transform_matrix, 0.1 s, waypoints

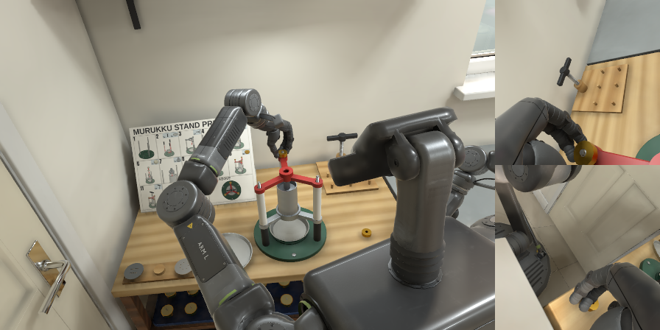R 262 -338 58, 0 0 -100, -18 98 0, 44, tips 15 17 124, 23 76 125, 6 76 125, -10 40 66, -21 39 59. L 589 -45 244, 1 0 -100, -35 94 0, 14, tips 15 -32 123, 22 -67 126, 5 -55 122, -10 -42 56, -22 -42 51. Base. Camera -173 287 794, 78 -23 -58, -36 -93 -11
right matrix: -0.984 -0.177 -0.003 0.262 -0.177 0.984 0.004 -0.338 0.002 0.005 -1.000 0.058; gripper: 0.044; thumb: 0.015 0.017 0.124; index: 0.023 0.076 0.125; middle: 0.006 0.076 0.125; ring: -0.010 0.040 0.066; little: -0.021 0.039 0.059
left matrix: -0.936 -0.353 0.009 0.589 -0.353 0.936 0.003 -0.045 -0.009 0.000 -1.000 0.244; gripper: 0.014; thumb: 0.015 -0.032 0.123; index: 0.022 -0.067 0.126; middle: 0.005 -0.055 0.122; ring: -0.010 -0.042 0.056; little: -0.022 -0.042 0.051
base: 0.000 0.000 0.000

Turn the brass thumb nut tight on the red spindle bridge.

right matrix: -0.984 -0.177 -0.003 0.262 -0.177 0.984 0.005 -0.338 0.002 0.005 -1.000 0.057; index: 0.024 0.076 0.125; ring: -0.010 0.041 0.065
left matrix: -0.999 -0.034 -0.003 0.587 -0.034 0.999 0.000 -0.051 0.003 0.000 -1.000 0.244; gripper: 0.000; thumb: 0.021 -0.070 0.103; index: 0.020 -0.038 0.113; middle: 0.006 -0.049 0.118; ring: -0.010 -0.043 0.056; little: -0.021 -0.041 0.052
base: 0.000 -0.001 0.000
